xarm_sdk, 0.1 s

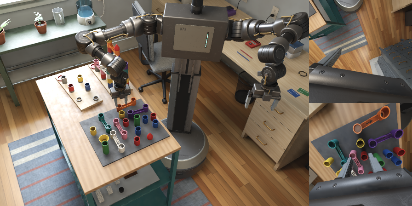R 360 -383 163, 0 0 -100, -47 88 0, 48. L 539 329 419, 1 0 -100, 0 100 0, 110. Base. Camera 1524 -93 1368, -70 -6 -71, -11 99 3
right.set_servo_cartesian([360.3, -383.4, 162.9, -179.9, -0.1, -151.7])
right.set_gripper_position(370)
left.set_servo_cartesian([539.0, 328.9, 419.5, 179.8, 0.6, 179.8])
left.set_gripper_position(850)
base.move(0.0, 0.0, 0.0)

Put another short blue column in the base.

right.set_servo_cartesian([396.7, -338.1, 156.7, -179.8, -0.1, -151.6])
left.set_servo_cartesian([538.7, 328.9, 419.5, 179.8, 0.6, 179.8])
base.move(0.2, 0.0, 0.0)
